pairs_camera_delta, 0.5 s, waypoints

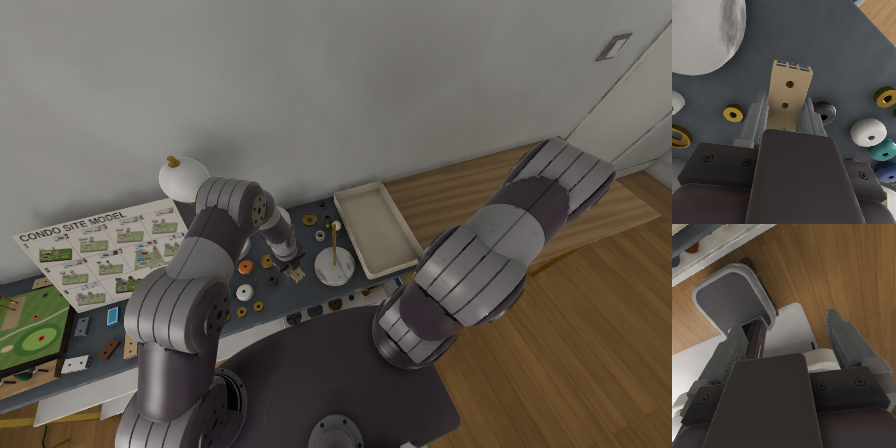R 298 203 748, 1 55 84, 100 -7 4, 94. L -148 150 869, 0 55 84, -74 56 -37, 35. Base. Camera 874, 0 -55 -83

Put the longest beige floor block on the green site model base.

R: position x=-1 y=+0 z=+0 rotation rx=-0.3 ry=+0.2 rz=-0.1 | L: position x=-1 y=+1 z=-1 rotation rx=-0.1 ry=+0.1 rz=-0.1 grip=-35 | base forward=+1 left=+63 turn_left=-0.1
